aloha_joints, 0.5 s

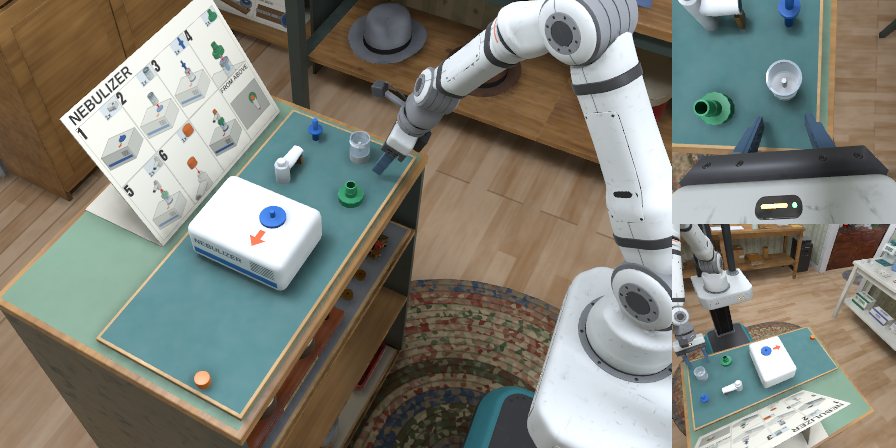R joints 28 32 113 42 17 112, 582 -224 41, 41 1 -91, 3 -100 1, 59. Torso joints 497. Camera 242 732 1105, 26 -56 -79, -91 -41 -1
[0.482, 0.566, 1.979, 0.739, 0.296, 1.949, 0.53, 0.497]

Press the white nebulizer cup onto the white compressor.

[0.478, 0.575, 1.960, 0.715, 0.301, 1.978, 0.62, 0.497]
